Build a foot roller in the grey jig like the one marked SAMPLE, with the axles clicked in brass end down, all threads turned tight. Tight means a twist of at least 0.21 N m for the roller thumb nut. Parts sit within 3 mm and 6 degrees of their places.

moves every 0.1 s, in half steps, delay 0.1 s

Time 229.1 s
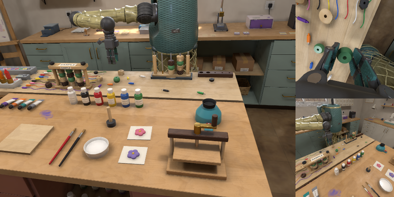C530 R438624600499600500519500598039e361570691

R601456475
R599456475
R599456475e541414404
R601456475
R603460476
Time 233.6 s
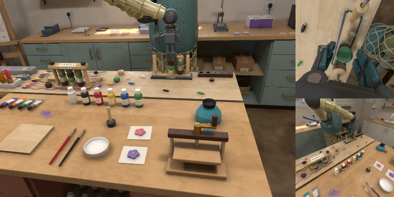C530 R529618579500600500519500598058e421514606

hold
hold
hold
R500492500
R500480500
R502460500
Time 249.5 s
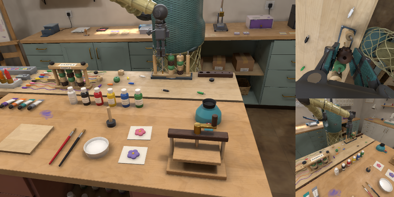C530 R515612582500600500519500598039e417510635

R500574500e504534474
R500572500e504532476
R500556502
R500534502
R500516500
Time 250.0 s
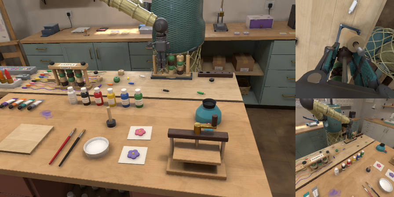C530 R515630582500600500519500598039e419519629

R500504500500500500519
hold
hold
hold
hold
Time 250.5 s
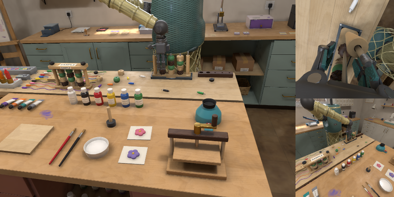C530 R515632582500600500519500598058e419520628

hold
R500484500
R500466500
R502436500e492474521
R500414502e487466531
R496398502e488456537
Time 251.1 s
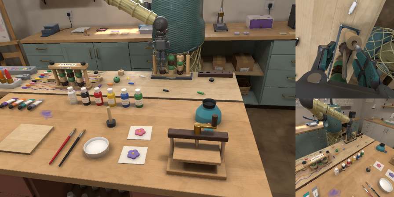C530 R515625582500600500519500598058e418516631

R490400503e486458541
R465422511e467472551
R436454520e448488559
R411486524e431504566
R401514527e425518565
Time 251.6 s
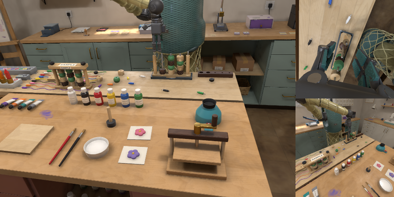C530 R508603584500600500519500598058e410507644

R401534527e428530563
R405546527e434534560
R409556527e439538554
R411558526e443540553
R411560524e445542555
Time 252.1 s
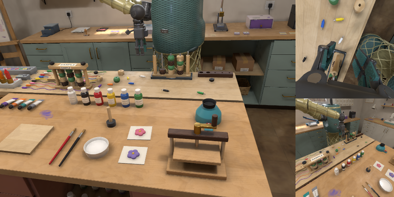C530 R482612591500600500519500598058e391516661

R411562526e448542555
R413562526e452542556
R416560522e456542556
R420560520e461544553
R426556521
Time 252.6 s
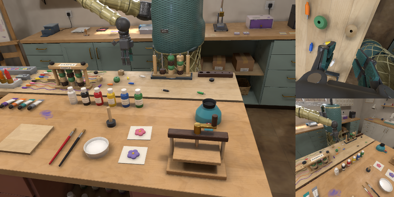C530 R458628598501600500519500598058e377528676

R448544515
R471530509
R490514503
R498504500
hold
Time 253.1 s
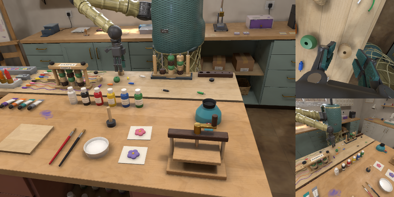C530 R445639601500600500519500598058e372534684

hold
R502514500
R502530500
R502536500e497522488
R502532500
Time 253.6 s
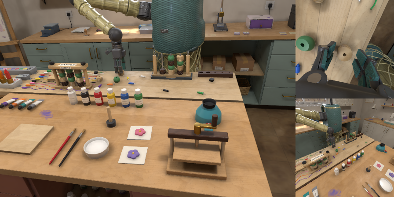C530 R445643601500600500519500598058e372535682

R502520500
hold
hold
R500498500500498500460
R500498500500498500460
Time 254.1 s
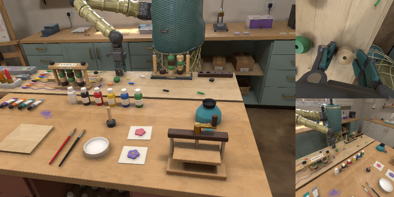C530 R446647601500600500519500598058e372538681

R500500500500500500460
R502500500500500500490
R502500500500500500490
R500500500500500500490
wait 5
R502486500
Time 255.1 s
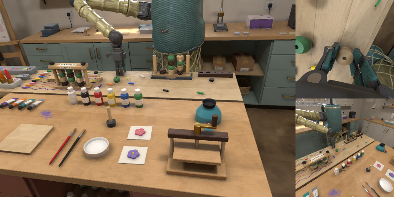C530 R445647601500600500518500598040e372538681

R504470498
R516444496e505476507
R531426491e512468497
R548420486e522456482
R566424482e531452465
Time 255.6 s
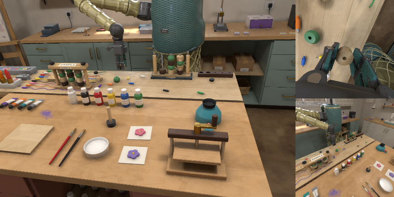C530 R450634600500600500518500598040e373533682

R576432479e539452453
R582436478e541456448
R582438478e543458450
R582440478e545460450
R585442476e549460450
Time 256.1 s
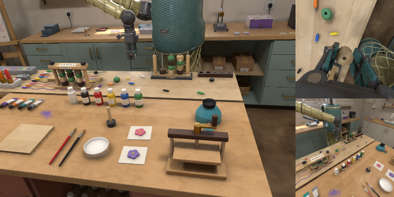C530 R471616594500600500518500598040e384520670

R587444474e553460449
R589450474e555464447
R591456475e560468443
R595468473e564472440
R595476473e566478440
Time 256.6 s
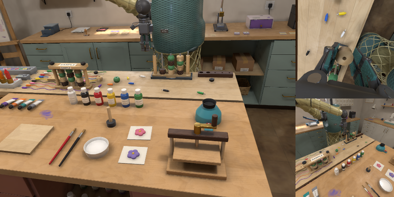C530 R495602588500600500518500598040e399509655

R587486476e561484446
R570494481e553490455
R549498487e535496469
R531500493
R516500496
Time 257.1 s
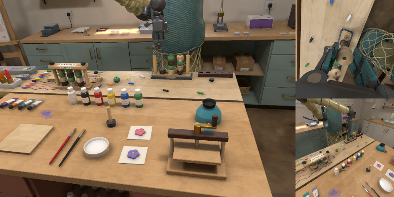C530 R513599583499600501518500598040e415505641

R508498497
R504500498
hold
R500500500
hold
R500500500
R500508500
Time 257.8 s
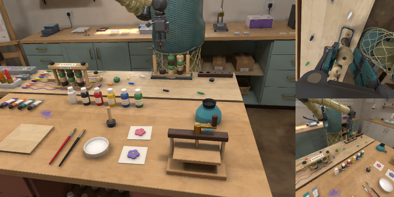C530 R515599582500600500518500598040e417505640

R500518500
R500528500
R500532498e497516490
R500526498e497516490
R500520500
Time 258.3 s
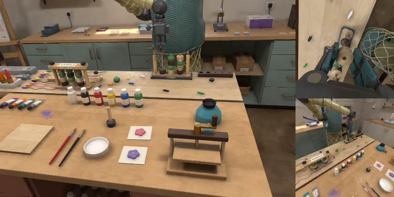C530 R515604582500600500518500598040e417507638

hold
hold
hold
R500514500
R500530500
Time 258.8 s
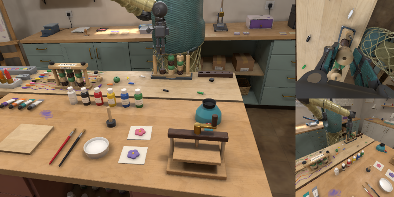C530 R515607582500600500518500598040e417508637

R500554500e502524482
R500570500e502534474
R498580500e505536472
R500574500498500500500e504534474
R500560500
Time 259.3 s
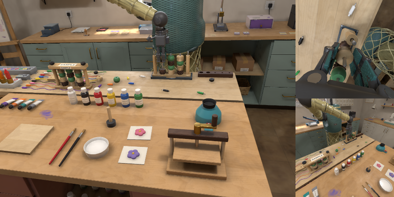C530 R515620582500600501518499598040e418515632

R500538500
R500518500
R500504500500500500518
hold
hold
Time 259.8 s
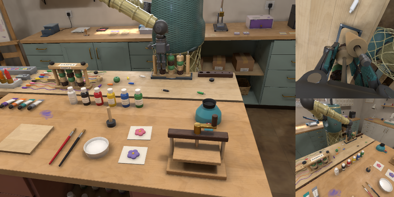C530 R515632582500600500518500598047e419519629

hold
R500500500
hold
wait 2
R502486500
R500466500
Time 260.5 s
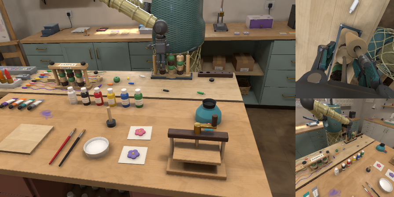C530 R515632582500600500518500598058e419519629

R498438500e490474523
R494416499e485468533
R486402499e482460542
R474404500e477462548
R450422497e461476553
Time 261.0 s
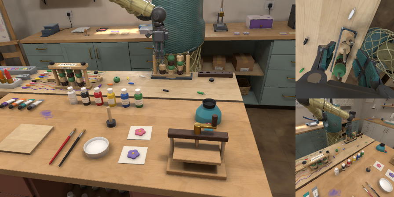C530 R513614581500600500518500598058e416511636

R426448495500500500505e448492555
R406484493e441510553
R398514492e439526548
R400534492e442534543
R404546493e446538537
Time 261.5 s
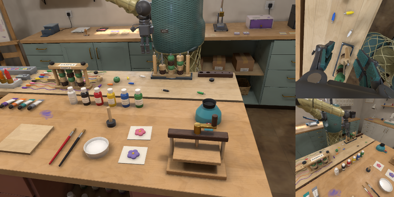C530 R490605580501600499518500598063e402511650

R408554493e453540532
R410560493e457540530
R412562494e459542530
R412560494500500502500e461542528
R414562494e463544527
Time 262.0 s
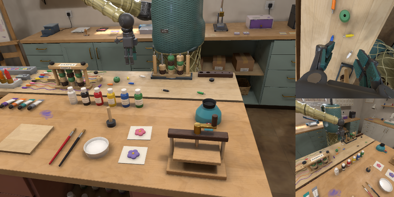C530 R468618578501600500518500598063e388522660

R416560494
R420560494
R426554493
R448544495e483530512
R470530497
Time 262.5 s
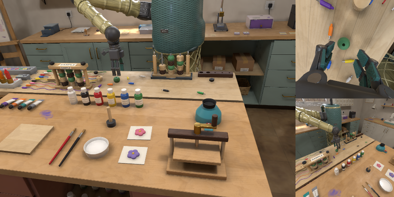C530 R444636576500600500518500598063e380532666

R490514499
hold
hold
hold
R500514500
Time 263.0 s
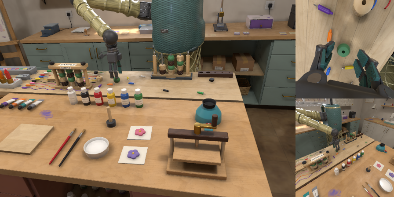C530 R442639576500600500518500598063e379535667

R500528502
R502536502
R502534500e499520490
R500520500
R500506500
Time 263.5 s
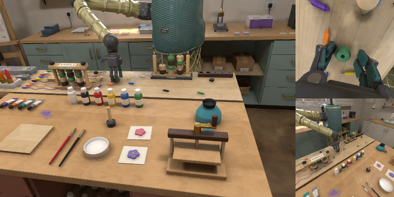C530 R442646576500600500518500598063e379538665

hold
R502498500500500500460
R502500500500500500460
R500500500500500500460
R500500500500500500460
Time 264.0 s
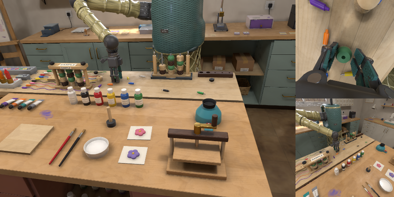C530 R442647576500600500518500598040e378539665

R500500500500500500490
R502500500500500500490
R500500500500500500490
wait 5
R502486500
R506468501
R518442502e505474507
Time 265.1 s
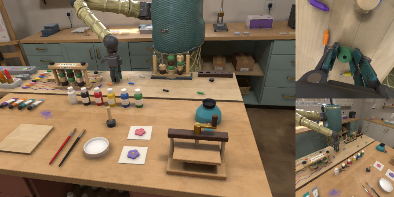C530 R442646576500600500518500598039e378538665

R532424503e510466505
R552420503e518458496
R570424503e526456484
R582432504e531458475
R586436506e535458471
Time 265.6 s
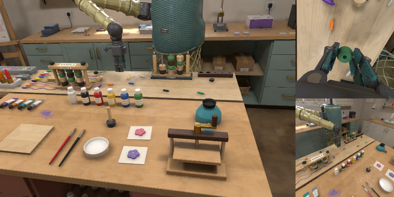C530 R452627577500600499518501598039e382528665

R588440506e537460469
R588440506e539460470
R588442506e543460470
R590444507e545460468
R594448505e550462465
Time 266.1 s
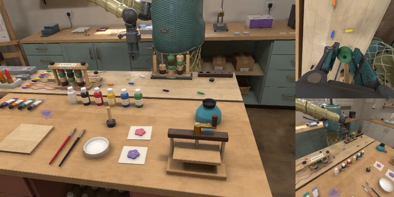C530 R476611579500600500518501598039e393517657

R596456505e554464461
R600466508e558468457
R600474508e561472456
R590482505e556480459
R576490505e548486464
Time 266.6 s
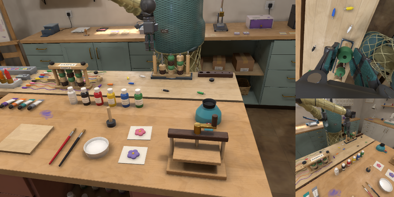C530 R502600581499600500518500598039e408507647

R552496503
R532498503
R518500502
R510500501
hold
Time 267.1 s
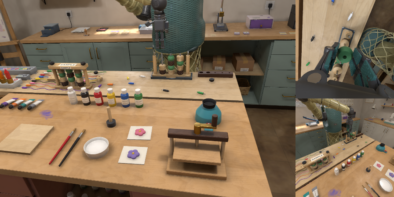C530 R515598581500600500518500598039e417504641

R502500500
hold
hold
R502512500
R502526500
R502532500
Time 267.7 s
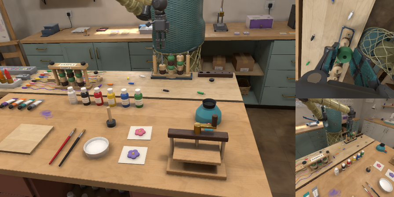C530 R515599581500600500518500598039e417504640

R500532500e499518488
R500530500
R500528502
R500532500
R500542500
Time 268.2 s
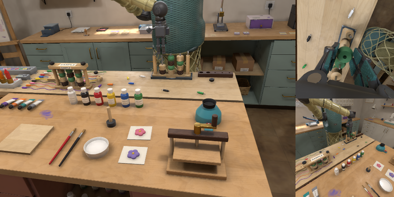C530 R516607582500600500518500598040e418508637

R500556500e502528478
R498566500e500534476
R498558500e502528480
R500538500
R500520500
